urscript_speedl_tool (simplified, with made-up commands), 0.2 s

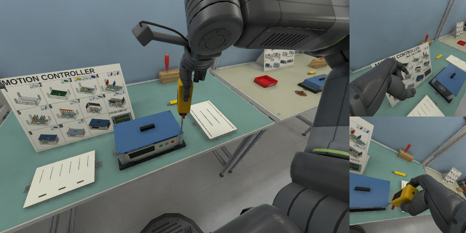R 38 216 324, 0 100 2, 3 -2 100, 37, tips 15 21 124, 24 72 125, 5 73 126, -11 43 56, -22 42 51. L -490 196 281, 64 77 3, 5 0 -100, 30, tips 15 -15 124, 15 -78 126, 6 -44 74, -10 -40 66, -22 -38 59. Base. Camera 501, 2 70 71, 100 -2 0

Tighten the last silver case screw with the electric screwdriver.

right: speedl(in_tool([0.002, -0.001, 0.022, 0.00, 0.00, 0.00]), a=5)
right: rq_move(197)
right: set_thumb([0.000, 0.000, 0.000])
right: set_index([0.000, 0.000, 0.000])
right: set_middle([0.000, 0.000, 0.000])
right: set_ring([0.000, 0.000, 0.000])
right: set_little([0.000, 0.000, 0.000])
left: speedl(in_tool([0.000, 0.000, 0.000, 0.00, 0.00, 0.00]), a=5)
left: rq_move(174)
left: set_thumb([0.000, 0.000, 0.000])
left: set_index([0.000, 0.000, 0.000])
left: set_middle([0.000, 0.000, 0.000])
left: set_ring([0.000, 0.000, 0.000])
left: set_little([0.000, 0.000, 0.000])
set_base([0.000, 0.000, 0.00])
